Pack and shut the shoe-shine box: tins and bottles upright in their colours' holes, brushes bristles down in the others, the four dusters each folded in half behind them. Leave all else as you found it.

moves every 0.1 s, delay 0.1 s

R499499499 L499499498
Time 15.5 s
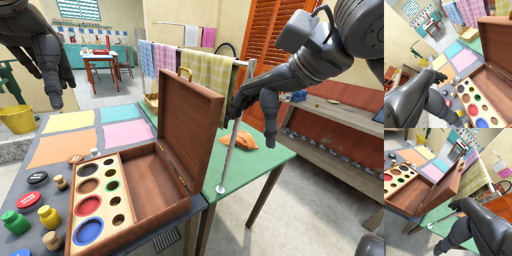C532 R533540319500600500455500589096t515488623i521606624m504606625r487607622l472604602e611533298 L440526320501600500545500411096t515512623i521394624m504394625r487393622l472396602e403508242 E473525

E507501
E526504
L500499499 E555508
E586513
E615517
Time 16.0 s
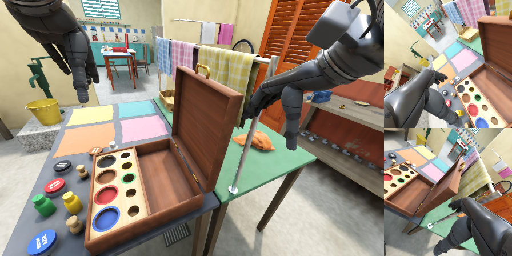C534 R545540314500600500468500595096t515488623i521606624m504606625r487607622l472604602e620532282 L453525328501600500532499405096t515512623i521394624m504394625r487393622l472396602e406508256 E481526

E637521
E652523
E660524
E659524
E648522
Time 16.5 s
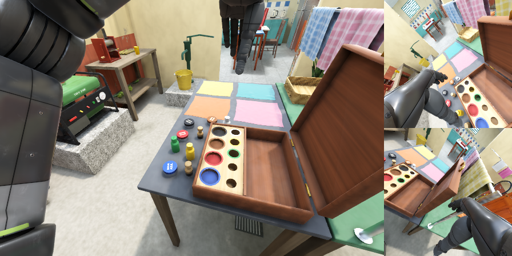C540 R592537259500600500542500591096t515488623i521606624m504606625r487607622l472604602e624530185 L536523333500600499458499409096t515512623i521394624m504394625r487393622l472396602e452505313 E525532

E629519
E604516
E573511
R498499500 E541506
hold
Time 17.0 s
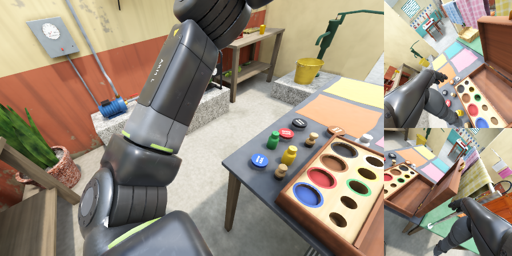C542 R594537201500600500586500550096t515488623i521606624m504606625r487607622l472604602e578529122 L589522294500600499414499449096t515512623i521394624m504394625r487393622l472396602e509505326 E560538

hold
hold
hold
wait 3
B499501499
B498503496
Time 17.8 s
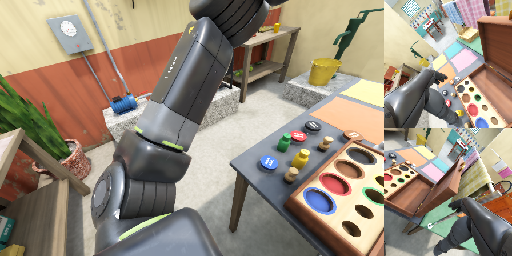C542 R593537198500600500588500547096t515488623i521606624m504606625r487607622l472604602e573529119 L592522290500600499412499453096t515512623i521394624m504394625r487393622l472396602e513505326 E562538

B496504494
B495505493
B494506492
B494507490
B494507490
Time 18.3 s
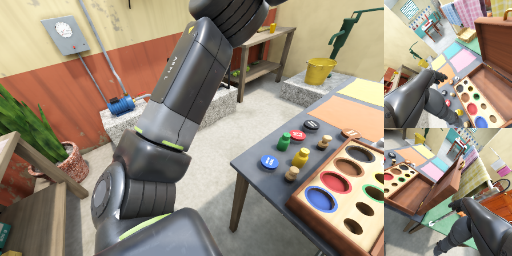C542 R593537198500600500588500547096t515488623i521606624m504606625r487607622l472604602e574529119 L591522291500600499412499453096t515512623i521394624m504394625r487393622l472396602e513505326 E562538

B493507490
B494507491
B495506492
B496505493
B496504495
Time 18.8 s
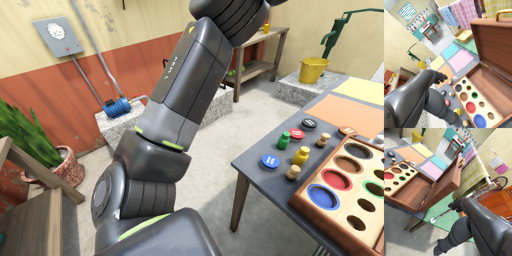C542 R593537198500600500588500547096t515488623i521606624m504606625r487607622l472604602e574529119 L592522290500600499412500453096t515512623i521394624m504394625r487393622l472396602e513505326 E562538

B498502497
hold
hold
hold
hold
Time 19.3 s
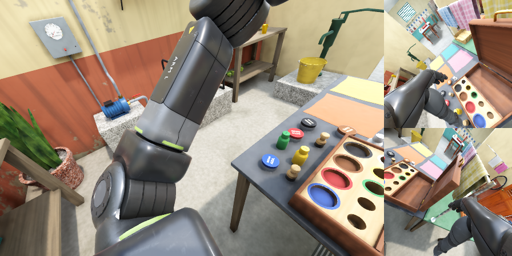C542 R593537198500600500588500547096t515488623i521606624m504606625r487607622l472604602e573529119 L592522290500600499412499453096t515512623i521394624m504394625r487393622l472396602e513505326 E562538

R498498501
hold
hold
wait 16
E495501
E476502
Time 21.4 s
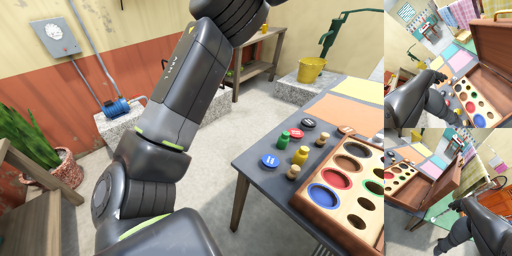C542 R593537198500600500588500547096t515488623i521606624m504606625r487607622l472604602e573529119 L592522291500600499412499453096t515512623i521394624m504394625r487393622l472396602e513505326 E562538

E446504
E411506
E383508
E365510
E363510
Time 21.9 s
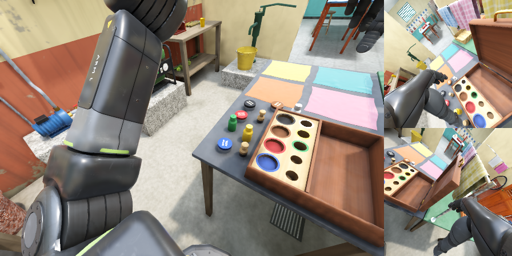C546 R598535236500600500563500577096t515488623i521606624m504606625r487607622l472604602e610528156 L561521322500600499437499423096t515512623i521394624m504394625r487393622l472396602e475503324 E539540

E374509
E398507
E434505
hold
hold
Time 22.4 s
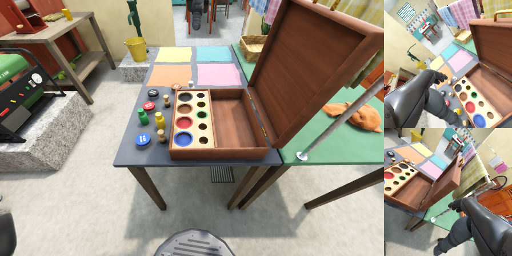C550 R578534288500600500512500599096t515488623i521606624m504606625r487607622l472604602e632526228 L501519340500600499488499401096t515512623i521394624m504394625r487393622l472396602e428502296 E507542

hold
hold
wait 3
E509501
E530503
E561507
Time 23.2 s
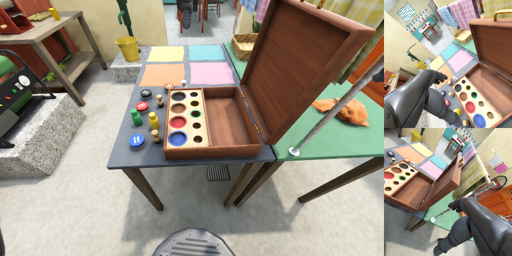C550 R577534290500600500510500600096t515488623i521606624m504606625r487607622l472604602e632526230 L499519341500600499490499400096t515512623i521394624m504394625r487393622l472396602e426502295 E505542

E592511
E620515
E642518
E655519
E657519
